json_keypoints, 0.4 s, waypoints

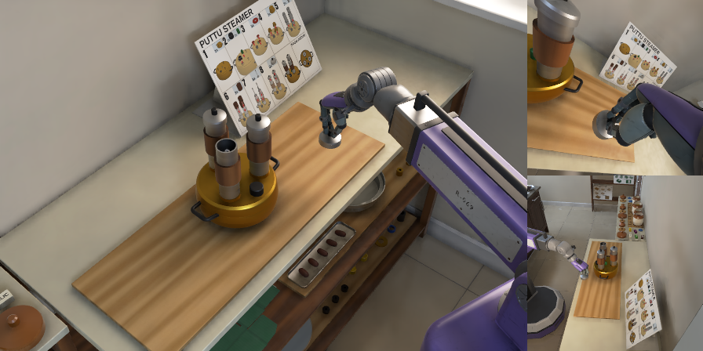R 694 20 189, 0 0 -100, 100 9 0, 5, tips 15 38 121, 24 58 122, 6 59 123, -8 28 65, -17 31 57. Base. Camera -201 689 1148, 62 -33 -71, -48 -88 -1
{"arm": {"points": [693.5, 20.5, 308.5, 681.2, 19.3, 188.5, 706.1, 21.6, 188.5], "thumb": [15.1, 38.2, 121.3], "index": [23.9, 57.8, 121.7], "middle": [6.0, 58.6, 122.6], "ring": [-8.1, 28.1, 65.3], "little": [-16.9, 31.1, 56.6]}, "base": [0.0, 0.0, 0.000]}

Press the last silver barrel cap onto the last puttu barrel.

{"arm": {"points": [672.3, 84.1, 388.3, 661.6, 82.5, 268.4, 681.3, 85.5, 268.3], "thumb": [16.0, 52.6, 115.5], "index": [22.6, 51.5, 119.8], "middle": [5.8, 51.3, 119.4], "ring": [-8.2, 29.1, 63.3], "little": [-16.3, 31.2, 57.5]}, "base": [0.1, 0.0, 0.000]}
